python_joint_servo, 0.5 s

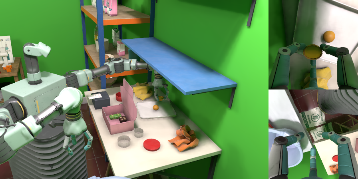R joints 105 35 -77 110 -120 133 120, 427 -146 191, 0 0 -100, 0 100 0, 58, tips 0 -37 146, 32 18 147, -32 18 146. L joints 103 74 -98 61 -119 106 -142, 463 650 70, 13 -3 -99, -8 -100 2, 47, tips 0 30 146, 28 -16 146, -28 -16 146. Torso joints 255. Base. Camera 1009 -695 846, -44 78 -44, 87 50 1
right.servo_j([1.832, 0.613, -1.352, 1.923, -2.087, 2.318, 2.096])
right.gripper.move(0.058)
right.move_thumb(0.000, -0.037, 0.146)
right.move_index(0.032, 0.018, 0.147)
right.move_middle(-0.032, 0.018, 0.146)
left.servo_j([1.790, 1.300, -1.717, 1.059, -2.073, 1.852, -2.476])
left.gripper.move(0.047)
left.move_thumb(0.000, 0.030, 0.146)
left.move_index(0.028, -0.016, 0.146)
left.move_middle(-0.028, -0.016, 0.146)
torso.move(0.255)
base.move(0.000, 0.000, 0.000)

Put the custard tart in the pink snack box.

right.servo_j([1.831, 0.614, -1.354, 1.919, -2.088, 2.316, 2.092])
right.move_index(0.032, 0.018, 0.146)
left.servo_j([1.795, 1.866, -1.552, 1.777, -1.968, 1.683, -1.767])
left.gripper.move(0.032)
left.move_thumb(0.000, 0.027, 0.145)
left.move_index(0.023, -0.014, 0.145)
left.move_middle(-0.023, -0.014, 0.144)
